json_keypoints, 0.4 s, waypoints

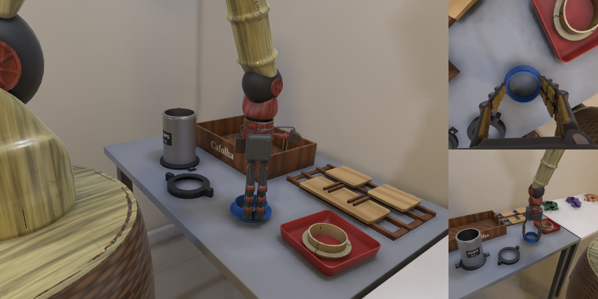R 500 -81 35, -1 0 -100, -79 -62 0, 77. Camera -107 -434 448, 75 54 -38, 60 -80 4
{"arm": {"points": [500.4, -81.4, 155.0, 537.9, -51.1, 34.9, 461.7, -110.9, 35.1]}}

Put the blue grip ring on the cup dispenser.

{"arm": {"points": [501.5, -79.8, 303.7, 531.3, -44.3, 183.7, 470.7, -114.3, 183.7]}}
